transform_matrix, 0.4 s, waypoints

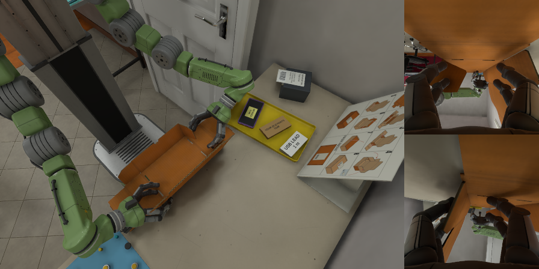R 623 -117 835, 11 85 -52, -99 4 -14, 55, tips 18 -36 147, 18 36 146, -18 36 147, -18 -36 147. L 571 145 844, -5 -83 -55, 100 -7 0, 91, tips 18 54 147, 18 -54 147, -18 -53 147, -18 53 147. Base. Camera 872 -139 1578, -36 34 -87, 74 68 -4
right matrix: 0.099 -0.989 0.110 0.623 -0.526 0.042 0.849 -0.117 -0.845 -0.142 -0.516 0.835; gripper: 0.055; thumb: 0.018 -0.036 0.147; index: 0.018 0.036 0.146; middle: -0.018 0.036 0.147; ring: -0.018 -0.036 0.147
left matrix: 0.037 0.998 -0.054 0.571 0.553 -0.065 -0.831 0.145 -0.833 0.001 -0.554 0.844; gripper: 0.091; thumb: 0.018 0.054 0.147; index: 0.018 -0.054 0.147; middle: -0.018 -0.053 0.147; ring: -0.018 0.053 0.147
base: 0.000 0.000 0.000

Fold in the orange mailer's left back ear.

right matrix: 0.116 -0.987 0.111 0.619 -0.533 0.032 0.845 -0.116 -0.838 -0.157 -0.523 0.822; gripper: 0.067; thumb: 0.018 -0.037 0.147; index: 0.018 0.047 0.148; ring: -0.018 -0.029 0.146
left matrix: -0.015 1.000 0.017 0.604 0.555 0.023 -0.832 0.218 -0.832 -0.003 -0.555 0.840; middle: -0.018 -0.054 0.147; ring: -0.018 0.054 0.147
